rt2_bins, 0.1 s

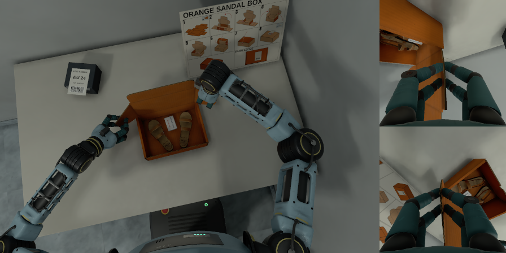R 551 -143 214, 7 0 -100, -82 57 -5, 0, tips 18 -8 130, 19 4 130, -19 7 131, -19 -5 130. L 506 174 178, 60 -52 -61, 68 73 6, 0, tips 19 8 128, 19 -5 125, -19 -5 130, -19 7 128. Base. Camera 251 -38 1118, 22 -3 -98, -13 -99 0

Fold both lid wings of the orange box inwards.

0 126 130 127 129 127 114 254 128 128 128 128 128 128 128 128 128 128 128 128 126 124 127 127 126 142 255 128 128 128 128 127 129 128 128 128 128 128 128 128 128 128
